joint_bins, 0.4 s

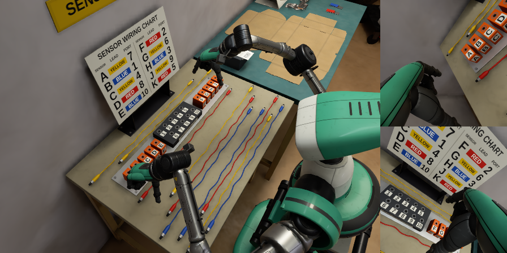R joints 135 25 -77 78 -99 98 -128, 589 -63 1144, 0 0 -100, 100 0 0, 72, tips 15 -12 123, 15 106 124, 6 44 74, -10 40 67, -21 39 60. L joints 112 73 -65 107 67 -96 20, 542 389 1022, -4 33 -94, -100 1 4, 72, tips 15 12 123, 15 -106 124, 6 -44 74, -10 -40 66, -21 -39 60. Torso joints 130. Base. Camera 224 624 1805, 34 -53 -78, -83 -55 2

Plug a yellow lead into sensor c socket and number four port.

125 129 127 130 127 126 129 191 128 128 128 128 128 128 128 128 128 128 128 128 128 128 128 168 115 73 127 106 130 126 190 128 128 128 128 128 128 128 128 128 128 128 128 128 128 128 131 128 128 128
